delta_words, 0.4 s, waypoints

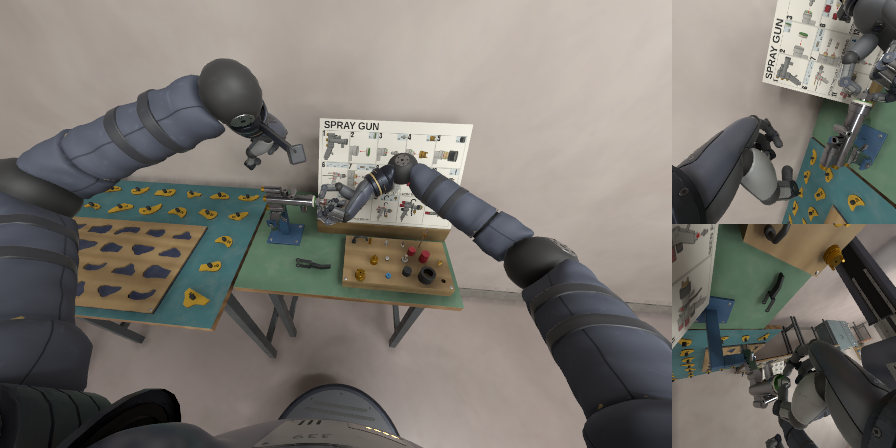R -50 376 413, -99 -7 12, -13 71 -69, 8, tips 16 30 107, 19 62 108, 6 45 63, -10 43 56, -22 42 51. L -164 273 442, -47 85 23, -44 0 -90, 18, tips 17 -24 106, 17 -70 107, 6 -43 75, -10 -40 66, -22 -39 60. Base. Camera 1394, 0 74 67, 100 0 0

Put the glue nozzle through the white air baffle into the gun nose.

R down 4 tipaway 52 cw 4 tipright 6 open 9t501493500i499505500m500500507r500499505l501499504 L right 1 up 2 near 2 tipaway 0 close 1t500500500i500500500m500500500r500500500l500500500 B500500500
